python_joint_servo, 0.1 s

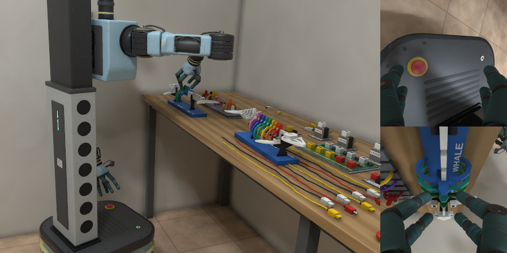R joints 92 59 -96 124 -87 52 82, 432 -78 881, 18 53 -83, -95 33 0, 35, tips 18 -26 131, 19 26 131, -19 25 131, -19 -25 131. L joints -15 16 -46 46 -60 12 -160, 126 108 345, 19 -49 -85, -5 -87 49, 112, tips 19 66 131, 19 -66 131, -19 -66 131, -19 66 131. Torso joints 596. Base. Camera -764 -1355 1173, 67 69 -27, 73 -68 5
right.servo_j([1.608, 1.035, -1.681, 2.163, -1.522, 0.899, 1.430])
right.gripper.move(0.035)
right.move_thumb(0.018, -0.026, 0.131)
right.move_index(0.019, 0.026, 0.131)
right.move_middle(-0.019, 0.025, 0.131)
right.move_ring(-0.019, -0.025, 0.131)
left.servo_j([-0.269, 0.276, -0.796, 0.806, -1.048, 0.214, -2.793])
left.gripper.move(0.112)
left.move_thumb(0.019, 0.066, 0.131)
left.move_index(0.019, -0.066, 0.131)
left.move_middle(-0.019, -0.066, 0.131)
left.move_ring(-0.019, 0.066, 0.131)
torso.move(0.596)
base.move(0.000, 0.000, 0.000)

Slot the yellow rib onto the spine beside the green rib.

right.servo_j([1.622, 1.037, -1.667, 2.165, -1.503, 0.917, 1.430])
right.gripper.move(0.036)
right.move_ring(-0.019, -0.026, 0.131)
